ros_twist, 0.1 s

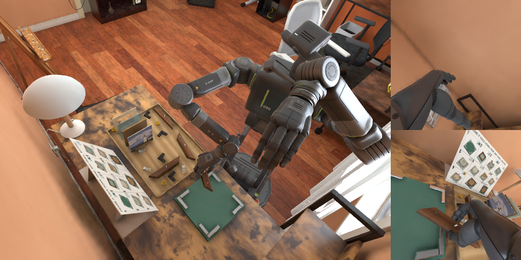R 393 -144 92, 0 0 -100, 74 -67 0, 24, tips 15 27 124, 23 65 125, 7 66 125, -10 43 56, -22 42 51. L 569 39 709, 59 0 -81, -81 0 -59, 96, tips 15 12 123, 21 -106 124, 4 -106 125, -13 -107 122, -28 -104 102. Base. Camera 893 35 1145, -53 -27 -81, -56 82 8

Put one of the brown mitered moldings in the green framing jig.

right_twist: {linear: {x: 0.000, y: 0.185, z: 0.000}, angular: {x: 0.03, y: -0.01, z: 0.70}}
right_gripper: {position: 0.009}
right_thumb: {thumb_x: 0.000, thumb_y: 0.000, thumb_z: 0.000}
right_index: {index_x: 0.000, index_y: 0.000, index_z: 0.000}
right_middle: {middle_x: 0.000, middle_y: 0.000, middle_z: 0.000}
right_ring: {ring_x: 0.000, ring_y: 0.000, ring_z: 0.000}
right_little: {little_x: 0.000, little_y: 0.000, little_z: 0.000}
left_twist: {linear: {x: 0.000, y: 0.003, z: 0.000}, angular: {x: 0.00, y: 0.00, z: 0.00}}
left_gripper: {position: 0.096}
left_thumb: {thumb_x: 0.000, thumb_y: 0.000, thumb_z: 0.000}
left_index: {index_x: 0.000, index_y: 0.000, index_z: 0.000}
left_middle: {middle_x: 0.000, middle_y: 0.000, middle_z: 0.000}
left_ring: {ring_x: 0.000, ring_y: 0.000, ring_z: 0.000}
left_little: {little_x: 0.000, little_y: 0.000, little_z: 0.000}
cmd_vel: {linear: {x: 0.000, y: 0.000}, angular: {z: 0.00}}
